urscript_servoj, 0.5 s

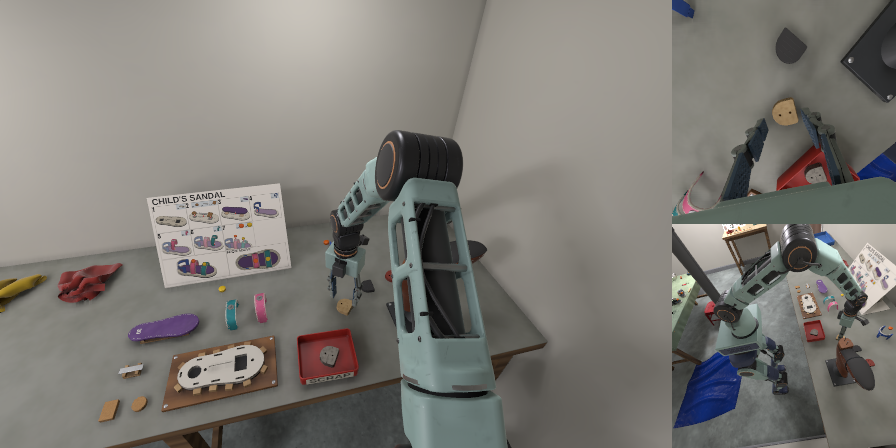R joints 14 53 14 91 -18 38 47, 567 -34 58, -1 1 -100, -62 -79 0, 60. Torso joints 413. Base. Camera 5 116 782, 77 -17 -61, -22 -98 0
servoj([0.2379, 0.9311, 0.2432, 1.5935, -0.3111, 0.6642, 0.8247])
rq_move(143)
set_torso([0.413])
set_base([0.000, 0.000, 0.0000])

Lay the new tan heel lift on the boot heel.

servoj([0.2331, 0.9584, 0.2339, 1.5840, -0.3152, 0.6420, 0.8253])
rq_move(128)
set_base([0.000, 0.000, -0.0001])
